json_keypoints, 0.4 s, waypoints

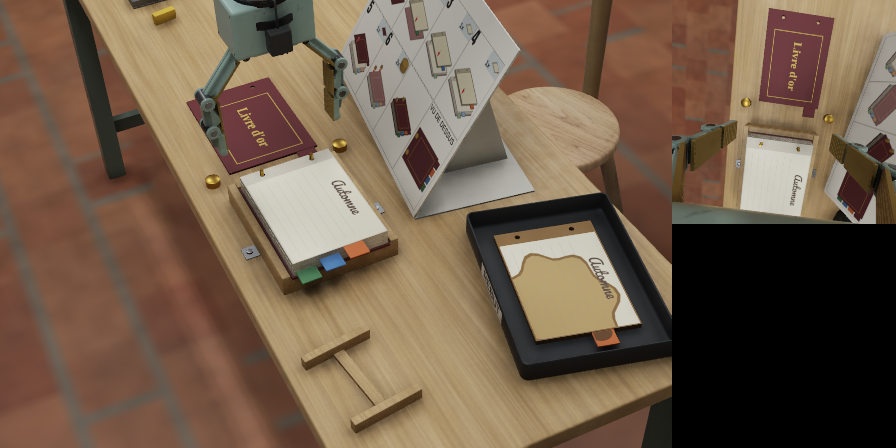R 828 -502 97, 0 1 -100, -100 0 0, 166. Camera 1245 753 1130, -27 -68 -68, -91 41 -5
{"arm": {"points": [828.3, -503.4, 217.5, 921.5, -501.7, 97.5, 735.1, -501.6, 97.5]}}

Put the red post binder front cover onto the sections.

{"arm": {"points": [823.3, -644.7, 180.2, 916.8, -644.6, 60.4, 730.5, -644.4, 60.0]}}
